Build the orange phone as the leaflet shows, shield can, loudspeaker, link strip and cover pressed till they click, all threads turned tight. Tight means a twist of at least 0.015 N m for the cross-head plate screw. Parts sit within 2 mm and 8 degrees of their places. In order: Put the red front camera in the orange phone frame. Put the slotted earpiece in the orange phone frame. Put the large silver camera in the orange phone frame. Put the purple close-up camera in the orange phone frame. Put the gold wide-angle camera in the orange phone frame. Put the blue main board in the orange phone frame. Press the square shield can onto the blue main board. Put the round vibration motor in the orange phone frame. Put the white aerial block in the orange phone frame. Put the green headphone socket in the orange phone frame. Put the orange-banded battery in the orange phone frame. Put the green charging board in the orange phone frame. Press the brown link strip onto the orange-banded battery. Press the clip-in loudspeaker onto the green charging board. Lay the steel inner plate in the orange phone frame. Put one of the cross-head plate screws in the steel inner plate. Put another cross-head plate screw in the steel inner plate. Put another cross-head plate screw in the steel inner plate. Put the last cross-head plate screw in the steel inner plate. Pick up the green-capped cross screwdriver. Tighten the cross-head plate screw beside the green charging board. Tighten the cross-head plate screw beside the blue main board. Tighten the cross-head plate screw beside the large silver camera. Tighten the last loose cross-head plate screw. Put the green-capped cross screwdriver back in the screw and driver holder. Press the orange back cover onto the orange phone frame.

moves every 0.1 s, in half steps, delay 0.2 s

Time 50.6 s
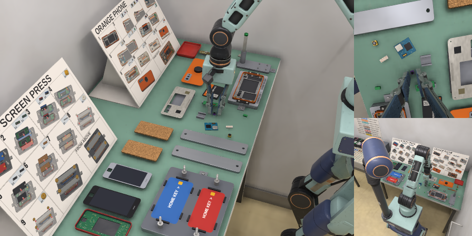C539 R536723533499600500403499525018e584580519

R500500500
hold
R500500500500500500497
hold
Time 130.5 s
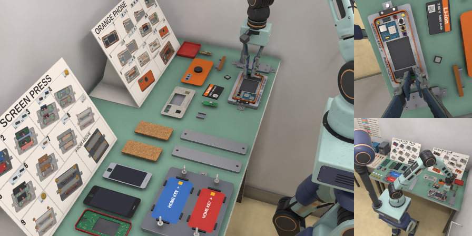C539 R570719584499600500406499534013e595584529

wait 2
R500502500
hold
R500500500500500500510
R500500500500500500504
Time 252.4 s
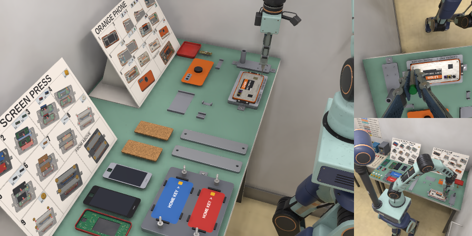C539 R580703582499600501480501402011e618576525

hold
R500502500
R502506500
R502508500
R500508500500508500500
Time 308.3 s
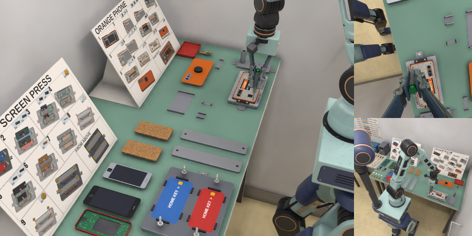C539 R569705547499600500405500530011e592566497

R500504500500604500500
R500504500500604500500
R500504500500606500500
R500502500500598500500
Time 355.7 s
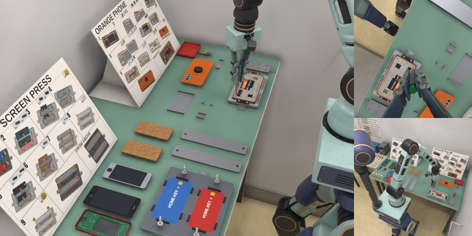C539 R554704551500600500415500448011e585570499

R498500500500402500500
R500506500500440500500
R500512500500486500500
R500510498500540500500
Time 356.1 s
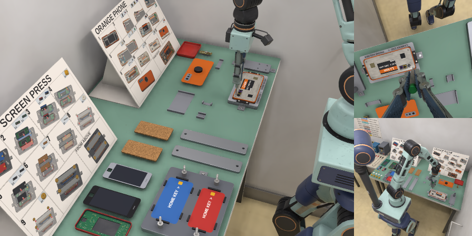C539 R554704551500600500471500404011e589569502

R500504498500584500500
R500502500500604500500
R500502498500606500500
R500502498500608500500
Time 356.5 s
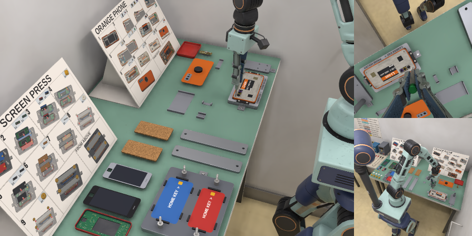C539 R554705551500600500438500422011e587570502

R500502498500606500500
R500502498500604500500
R500502498500608500500
R500502498500608500500
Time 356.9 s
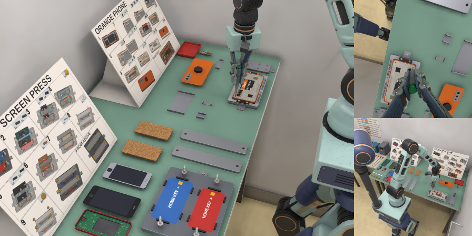C539 R554705551500600500402500480011e582571498

R500502498500606500500
R500504498500606500500
R500504498500606500500
R500504498500604500500
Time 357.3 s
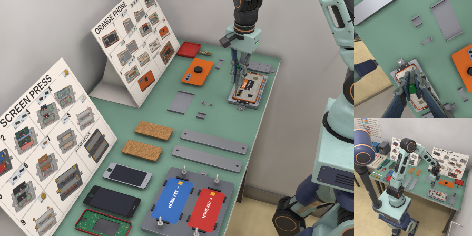C539 R554705551500600500424500565011e577572494

R500504498500604500500
R500504498500606500500e462518473
R498504498500600500500
R498502500500562500500
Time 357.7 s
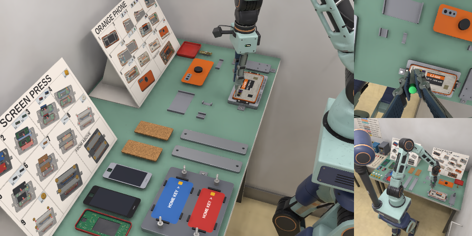C539 R555705551500600500493500600011e571574490

hold
hold
R500502500500500500500
hold
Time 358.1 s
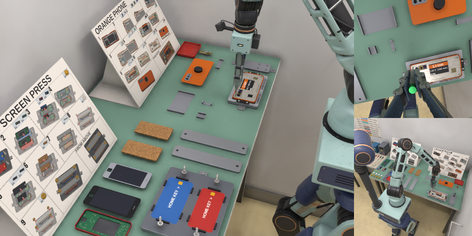C539 R555705551500600500530500595011e566577486

hold
R500496500
R500492500500492500500
R500492500500456500500
R500496500500416500500
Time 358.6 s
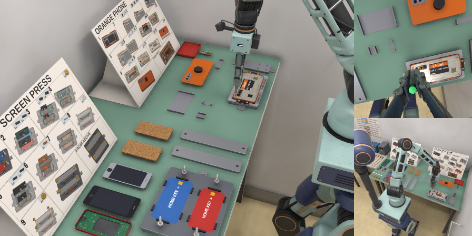C539 R555705551500600500530500595011e566577486

R500498500500398500500
R498500500498396500500
R500500500498396500500
R500498502500394500500
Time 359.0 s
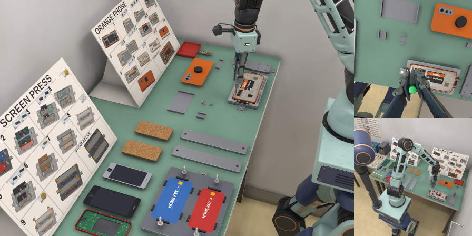C539 R554704551500600500478500598011e572574489

R500498500500396500500
R500500500498398500500
R500500500498396500500
R500500500500394500500
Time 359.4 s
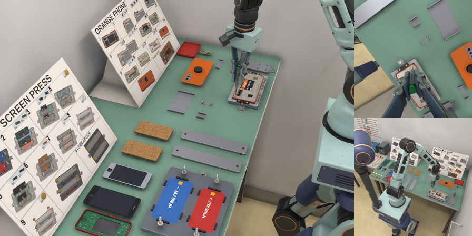C539 R554704551500600500415500552011e578571493

R500500498500396500500
R498500500498398500500
R498498502498396500500
R500498500500396500500
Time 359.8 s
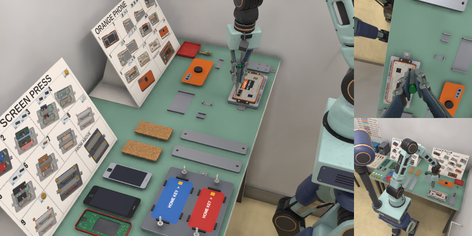C539 R554704551500600500401500485011e583570497

R500500500500394500500
R500502500500402500500
R500506500498440500500
R500510498500486500500
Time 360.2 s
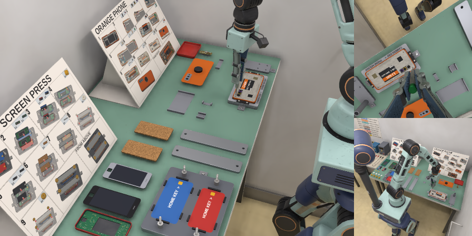C539 R554704551500600500450500414011e588569501

R500510500500540500500
R500504500500584500500
R500504500500604500500
R500504500502606500500
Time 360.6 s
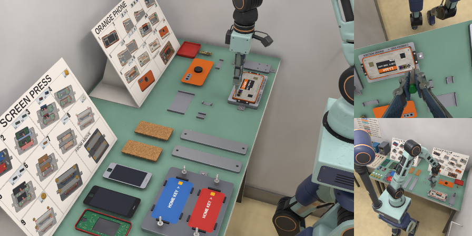C539 R554705551500600500462500408011e588570502

R502504498502608500500
R502504500500606500500
R502504500500606500500
R500504498500606498500
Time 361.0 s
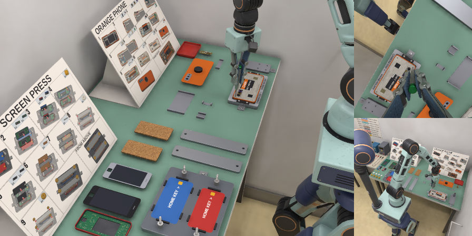C539 R554705551499600500408500461011e583570499

R500504498500606498500
R500504498500608500500
R500502498500606500500
R500504498500604500500e466514475
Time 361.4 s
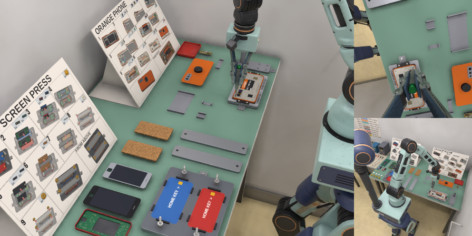C539 R554705551500600500408500539011e578572495

R500504498500608500500
R498504498500606500500
R498504498500606500500
R498502498500598500500
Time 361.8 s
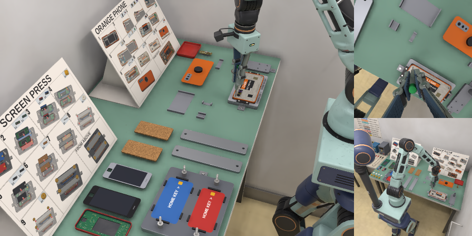C539 R555705551500600500464500593011e572574490

R498496500500560500500
R500492500500516500500
R500492500500460500500
R500496500500416500500
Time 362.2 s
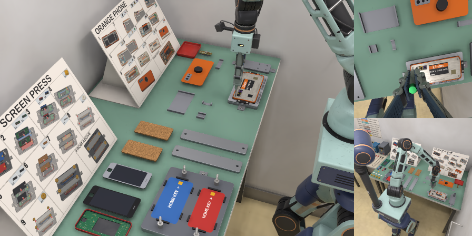C539 R554705551500600500529500596011e566577486

R500498500500398500500
R500500500500396500500
R500500500500396500500
R500498500498398500500
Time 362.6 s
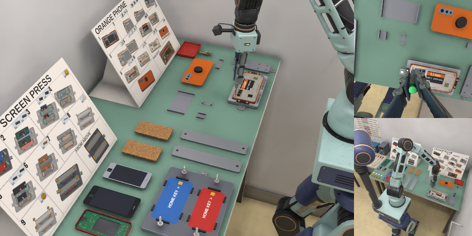C539 R554704551500600500478500597011e571574489

R500498500498398500500
R500500502500396500500
R500500500500394500500
R500500500500394500500
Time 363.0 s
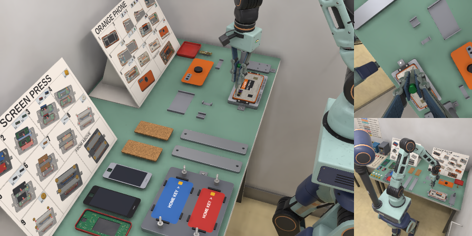C539 R554704551500600500415500553011e578572493

R500500500498396500500
R498500500498398498500
R498498500500396500500
R500498500500394500500
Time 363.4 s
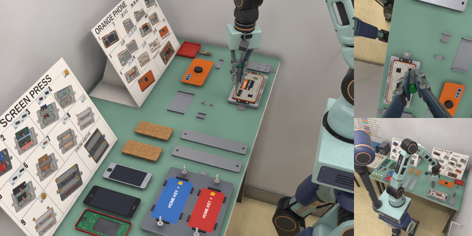C539 R554704551500600500403500476011e583570497

R502500500500394500500
R500502500498404500500
R500506500498440500500
R500510500500488500500
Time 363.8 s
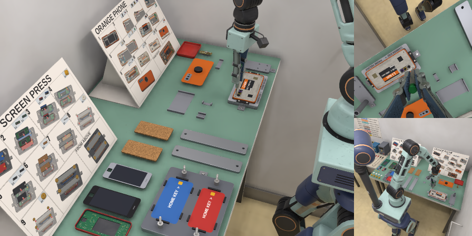C539 R554704551500600500441500419011e587569501

R500510498500542500500
R500504498502584500500
R500504498502600500500
R500504500500606500500
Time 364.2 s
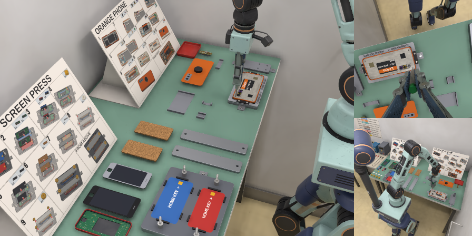C539 R554705551500600500461500408011e588570502

R500504500500608500500
R500504500500604500500
R500504500500604500500
R500504500500608500500
